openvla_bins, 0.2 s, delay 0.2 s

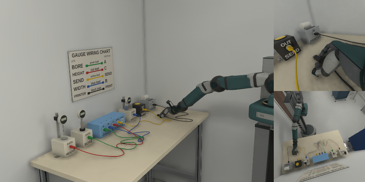R 171 191 2011, -76 58 28, 18 -22 96, 18, tips 17 24 106, 17 70 108, 6 44 74. Base. Camera 626, -3 -98 -22

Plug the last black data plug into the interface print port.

128 128 128 128 128 128 28 129 128 128 129 126 128 128 128 128 128 128 128
